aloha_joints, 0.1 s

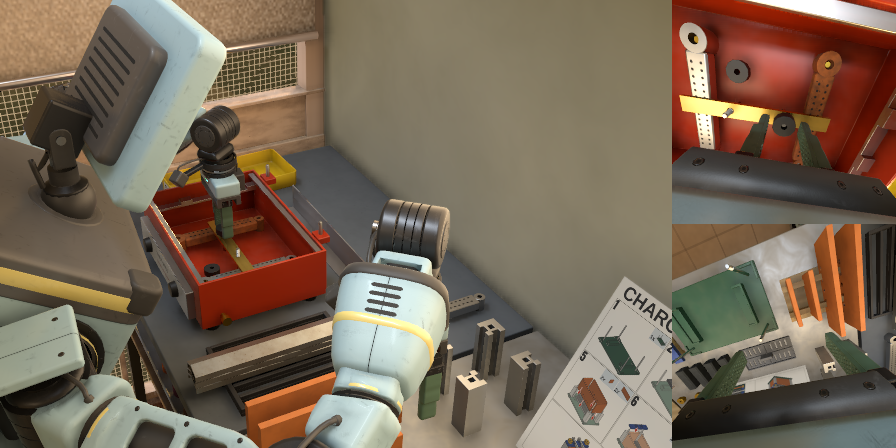R joints 130 57 -71 104 -78 114 -129, 477 -318 243, 0 0 -100, 0 100 0, 110. L joints 120 75 -86 122 91 -92 49, 421 362 81, 1 0 -100, -3 100 0, 41. Torso joints 345. Base. Camera 107 -1007 943, 32 79 -53, 93 -37 0
[2.089, 1.313, -1.498, 2.136, 1.583, -1.608, 0.852, 0.37, 2.273, 0.987, -1.235, 1.811, -1.363, 1.996, -2.258, 1.00, 0.345, 0.000, 0.000, 0.000]

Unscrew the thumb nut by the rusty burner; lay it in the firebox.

[2.064, 1.314, -1.470, 2.133, 1.584, -1.612, 0.356, 0.37, 2.271, 0.987, -1.236, 1.811, -1.364, 1.995, -2.259, 1.00, 0.345, 0.000, 0.000, 0.000]
